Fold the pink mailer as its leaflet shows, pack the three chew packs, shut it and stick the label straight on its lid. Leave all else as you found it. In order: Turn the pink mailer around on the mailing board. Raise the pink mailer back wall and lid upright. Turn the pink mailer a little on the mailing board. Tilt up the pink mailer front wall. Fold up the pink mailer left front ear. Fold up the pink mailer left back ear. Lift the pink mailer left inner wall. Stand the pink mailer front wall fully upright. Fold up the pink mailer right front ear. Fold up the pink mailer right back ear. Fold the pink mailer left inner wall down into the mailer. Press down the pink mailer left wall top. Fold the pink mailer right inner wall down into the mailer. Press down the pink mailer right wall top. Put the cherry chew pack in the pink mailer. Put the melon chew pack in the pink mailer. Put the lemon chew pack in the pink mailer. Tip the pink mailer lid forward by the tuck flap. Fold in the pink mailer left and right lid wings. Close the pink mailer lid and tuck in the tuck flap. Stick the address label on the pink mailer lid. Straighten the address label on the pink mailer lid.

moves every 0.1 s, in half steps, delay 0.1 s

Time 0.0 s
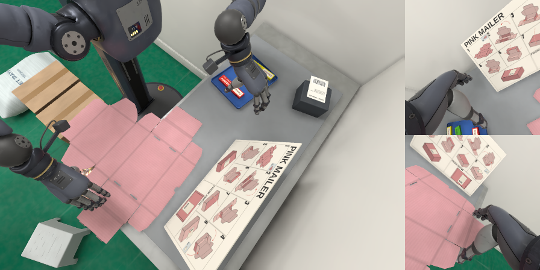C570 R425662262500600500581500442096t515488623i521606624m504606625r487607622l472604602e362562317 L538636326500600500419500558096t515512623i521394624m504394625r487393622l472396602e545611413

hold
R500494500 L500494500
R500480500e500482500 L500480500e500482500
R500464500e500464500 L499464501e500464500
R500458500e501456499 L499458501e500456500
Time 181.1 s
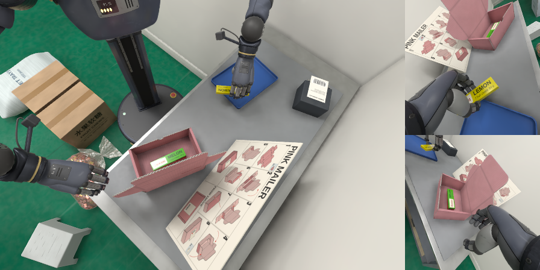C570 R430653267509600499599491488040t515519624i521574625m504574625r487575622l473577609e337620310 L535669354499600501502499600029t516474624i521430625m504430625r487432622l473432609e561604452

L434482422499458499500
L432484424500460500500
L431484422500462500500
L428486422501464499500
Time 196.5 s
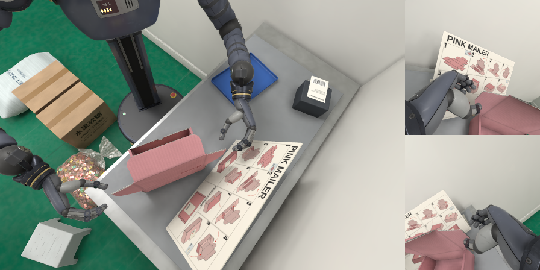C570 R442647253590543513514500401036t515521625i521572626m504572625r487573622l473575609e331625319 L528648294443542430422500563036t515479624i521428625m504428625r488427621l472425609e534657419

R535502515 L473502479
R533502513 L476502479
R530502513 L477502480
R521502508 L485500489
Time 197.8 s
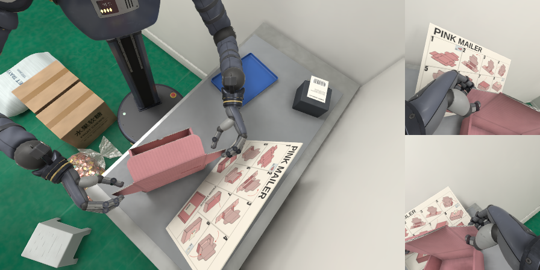C570 R451648257590543513514500401017t515531625i521562626m504564625r487565622l472567609e337633319 L522648289443542430422500563022t515473624i521436626m504434625r488433621l472433609e530659413

Rt500505500i500494500m500495500r500495500l500495500 Lt500496500i500506500m500504500l500505500
Rt500505500i500493500m500495500r500495500l500495500 Lt499496500i500506500m500504500l500505500
Rt500505500i500493500m500495500r500495500l500494500 Lt499496500i500506500m500505500l500505500
Rt500505500i500494499m500495500r500494500l500494500 Lt500496500i500506500m500505500l500505500
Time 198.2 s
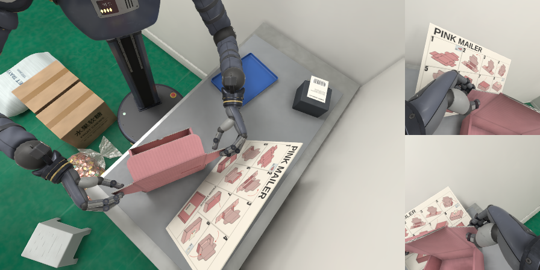C570 R451648256590543513514500401004t515537625i521555626m504558625r487559622l472560609e337633319 L522648289443542430422500563012t515468624i521443626m504439625r488432621l472439609e530659413

Rt500501500m500495500r500500499l500494500 Lt500496500i500506499m500505500l500505500
Rm500495500l500495500 Lt500496500i500503499m500505500l500505500
Rt501510497i499495499m500499499r501498499l500493500 Lt500496500m500505500l500504500
Rt502517494i499492497m500499498r501499500 Lt500501500m500505500
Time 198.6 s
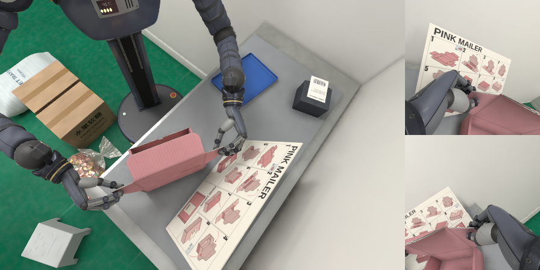C570 R451648256590543513514500401001t515537625i521552626m504554626r487558621l472553610e337633319 L522649289443542430422500563003t515464625i521448625m504444626r488432621l472445609e530659413

Rt502522492i499489496m500497497 Lt501495498i500504499m500501499l500504500
Rr500498499 Lt501488496i499507498m500502498r500501500
Rt502519493 Lt502482493i499509496m500503497r500502500
Rm501495498 Lt502484494m500504497
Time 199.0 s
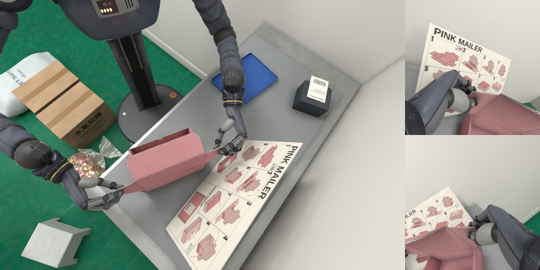C570 R451648257590543513514500401000t515540625i522552626m504555625r488558621l472549609e337633319 L521648289443542430422500563000t515462624i521449625m504445625r488432621l472449609e530659413

Li499509496m500505497l500501500
Lr500502500
Lt502486495i499510496m501506498
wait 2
Lr500502500
R500498503 L501500501
hold
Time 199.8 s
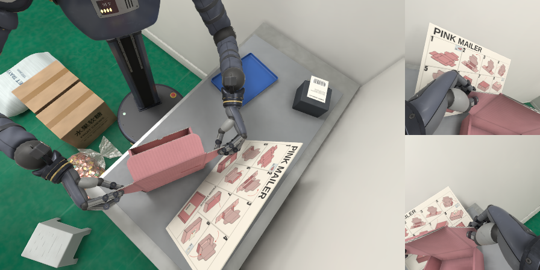C570 R451648257590543513514500401000t515540625i522552626m504555625r487558621l472549609e337633319 L521648289443542430422500563000t515461624i521449625m504445625r488436621l472451609e530659413

hold
L501500501r500501500
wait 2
Le514492504
Lr500501500e538476507
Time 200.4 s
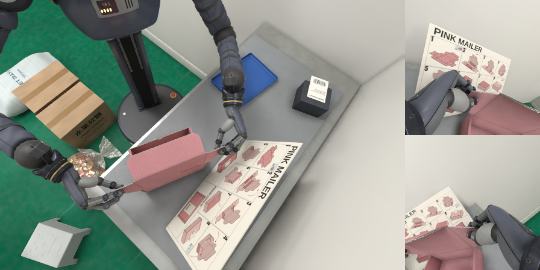C570 R451648257590543513514500401000t515540625i522552626m504555625r487558621l472549609e337633319 L521649289443542430422500563000t515461624i521449625m504445625r488438621l472451609e531659414

Le553462509
Le556456509
Le552456507
R500500500 Le541462504
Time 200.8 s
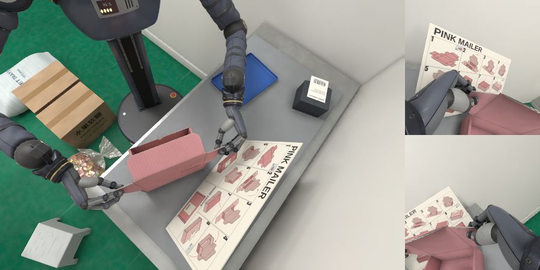C570 R451648257590543513514500401000t515540625i522552626m504555625r487558621l472549609e337633319 L522649289443542430422500563000t515461624i521449625m504445625r488439621l472451609e542650415

Lr500501500
hold
hold
R499502514500514500500 L494500508500488500500
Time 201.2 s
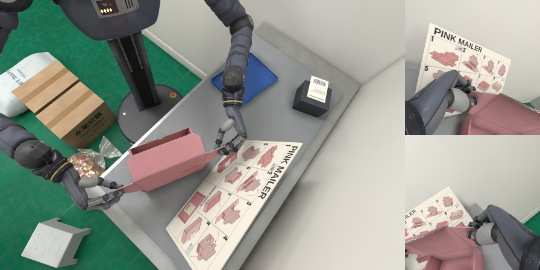C570 R451648257590543513514500401000t515540625i522552626m504555625r487558621l472549609e337633319 L522649289443542430422500563000t515461624i521449625m504445625r488439621l472451609e545648415

R498502525500528500500 L488500516500476500500
R497500530500538500500t503518493i498488495r500497499 L482500522500470500500r500502499e439552503
R498500525500540500500 L482500519500468500500e435550496
R501500523501542499500 L481500514499468501500e430548490
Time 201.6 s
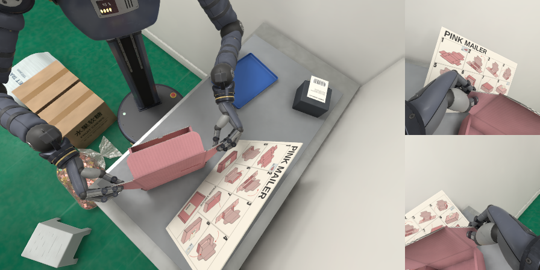C570 R450648261590543491490500400000t515540625i522552626m504555625r487558621l472549609e343650331 L520648292458543420411500546000t515461624i521449625m504445625r488440621l472451609e533657416

R504502523501542499500 L480502510499468501500e424546484
R507502523500540500500 L477502510500468500500e422540481
R508502525500540500500 L475502508501468501500e421534477
R513502523500540500500 L476502506501468501500e421528474
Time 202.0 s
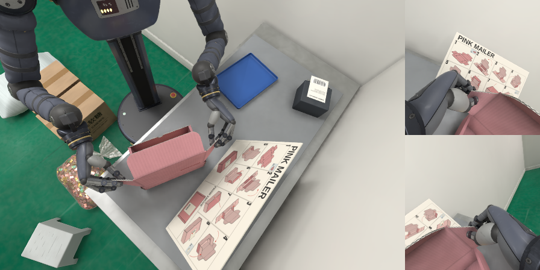C570 R450648265583543465462500408000t515540625i522552626m504555625r487558621l472549609e359664344 L517649295478543412403500524000t515461623i521449625m504445625r488440621l472451609e518666413

R514502522500540500500 L474502504500468500500e427524471
R516502521501540499500e587530541 L473502503500468500500e442514468
R517502522501538499500e570516518 L472502501500470500500e461506465
R520504522500532500500e548506506 L470504500500476500500e474500470
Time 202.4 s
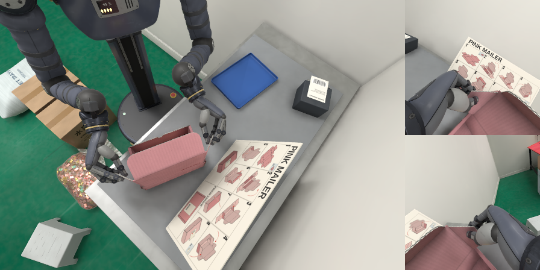C570 R451648268570543443437500422000t515540625i522552626m504555625r487557621l472549609e376670352 L513649296499543409400500501000t515461623i521448625m504446625r488441621l472451609e507669407

R520504525500522500500e534504502 L467504499499484501500e483500478
R521506527e512500495 L463506501e500498484
R524510530500498500500t502517494i498486495e494498487 L462510502501502501500e515494490
R519514531e486498496 L464514505t500487495i499512495m500503498e521494497
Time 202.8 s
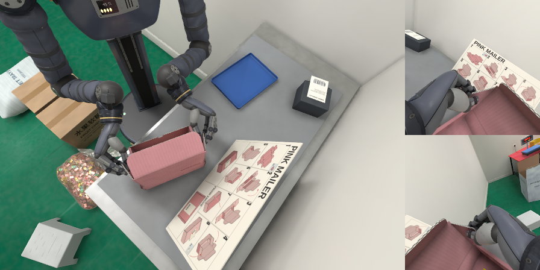C570 R454648273564542436430500429000t516540625i522554627m504554625r487555620l472549609e379670352 L507649297505542409400500494000t516461624i521448626m504448624r488441620l472451609e506668404

R512520529 L470520511501504501500e514498509
R504528531 L478528520i499512496m500501500
R499536533t500518493i497486494m500498499 L480536526503504500500
R497542530503494500500 L481542527503504500500
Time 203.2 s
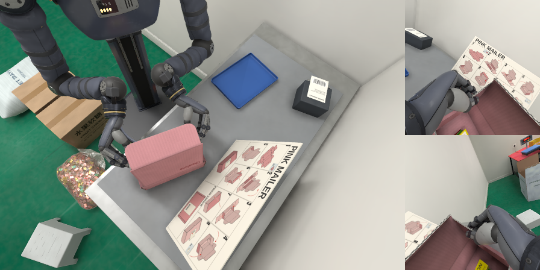C570 R453652280564541435429499429000t516540625i523554627m504553625r487555620l472549609e375671356 L503653301505541409400500495000t516462624i520447626m504448625r488441620l472451609e508669408

R498546525 L484546522e486510542
R499548520 L488548516
R499548517t502516494 L489548512
R502534509 L491534505
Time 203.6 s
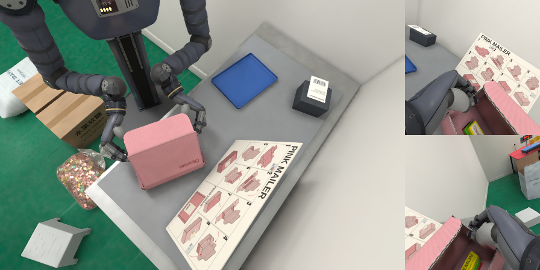C570 R451660285565541436430500428000t515540625i521555627m504554625r487555620l472549609e369671362 L501661307505541409400500495000t515462624i520447626m504447625r488441620l472451609e506670416

hold
R507510496
hold
hold
